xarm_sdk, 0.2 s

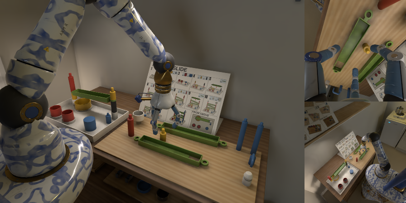R 445 -183 120, 0 1 -100, 100 1 0, 84, tips 0 -50 146, 43 25 147, -43 25 146. Base. Camera -151 -484 554, 78 45 -44, 50 -87 0
arm.set_servo_cartesian([445.4, -183.1, 119.9, -179.9, -0.8, 90.7])
arm.set_gripper_position(502)
arm.move_thumb(0.0, -49.8, 146.5)
arm.move_index(43.1, 25.3, 146.7)
arm.move_middle(-43.4, 25.1, 146.5)
base.move(0.0, 0.0, 0.0)

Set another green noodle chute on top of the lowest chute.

arm.set_servo_cartesian([444.0, -185.7, 87.7, -180.0, -0.5, 90.6])
arm.set_gripper_position(504)
arm.move_thumb(0.0, -50.0, 146.5)
arm.move_index(43.4, 25.4, 146.7)
arm.move_middle(-43.2, 24.7, 146.5)
base.move(0.1, 0.2, 0.0)
